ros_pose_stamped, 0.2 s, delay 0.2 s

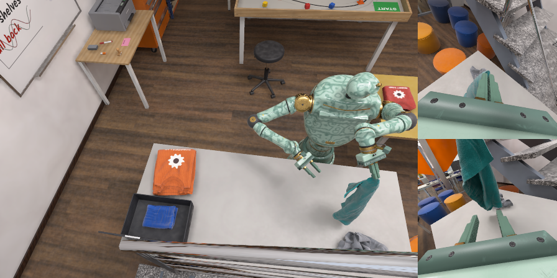R 456 -123 265, 60 76 -26, 78 -62 1, 40. L 585 63 578, 64 42 -64, 54 -84 0, 2. Base. Camera 1206 -483 1766, -50 -18 -85, -19 98 -9
right_pose: {position: {x: 0.4560, y: -0.1227, z: 0.2653}, orientation: {x: -0.713, y: -0.348, z: -0.549, w: 0.261}}
right_gripper: {position: 0.0403}
left_pose: {position: {x: 0.5848, y: 0.0627, z: 0.5779}, orientation: {x: -0.869, y: -0.255, z: -0.406, w: 0.120}}
left_gripper: {position: 0.0023}
base: {forward: 0.0000, left: 0.0000, turn_left: 0.000}

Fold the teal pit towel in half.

right_pose: {position: {x: 0.4560, y: -0.1228, z: 0.2654}, orientation: {x: -0.713, y: -0.348, z: -0.549, w: 0.261}}
left_pose: {position: {x: 0.5847, y: 0.0625, z: 0.5782}, orientation: {x: -0.869, y: -0.256, z: -0.406, w: 0.121}}
left_gripper: {position: 0.0003}
base: {forward: 0.0000, left: 0.0001, turn_left: 0.000}
